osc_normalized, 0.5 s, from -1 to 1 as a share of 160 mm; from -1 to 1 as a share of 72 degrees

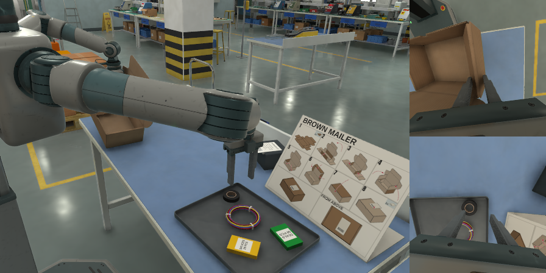R 542 -465 82, 1 0 -100, 96 -29 0, 74. L 570 373 142, 0 -1 -100, 20 98 -1, 32. Base. Camera -207 -1020 684, 64 63 -43, 71 -71 1

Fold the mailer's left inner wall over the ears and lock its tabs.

[0.004, -0.011, -0.009, 0.000, 0.000, 0.000, -0.15, 0.005, -0.012, 0.002, 0.000, 0.000, 0.000, 0.50, -0.004, 0.201, -0.046]
